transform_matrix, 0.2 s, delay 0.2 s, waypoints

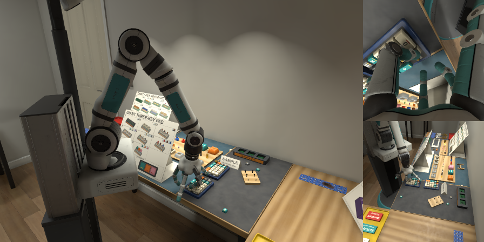R 378 -13 40, -11 15 -98, -59 78 19, 45, tips 0 -24 142, 108 -35 133, 20 27 147, -20 27 146, -113 -37 129. Base. Camera 135 -813 644, 26 90 -34, 96 -28 -2
matrix: -0.798 -0.593 -0.112 0.378 -0.603 0.783 0.151 -0.013 -0.001 0.188 -0.982 0.040; gripper: 0.045; thumb: 0.000 -0.024 0.142; index: 0.108 -0.035 0.133; middle: 0.020 0.027 0.147; ring: -0.020 0.027 0.146; little: -0.113 -0.037 0.129
base: 0.000 0.000 0.000

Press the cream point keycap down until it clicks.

matrix: -0.798 -0.590 -0.124 0.377 -0.603 0.783 0.154 -0.014 0.006 0.197 -0.980 0.022; gripper: 0.058; thumb: 0.000 -0.045 0.151; index: 0.111 -0.036 0.130; middle: 0.020 0.027 0.146; ring: -0.020 0.028 0.146; little: -0.112 -0.037 0.129
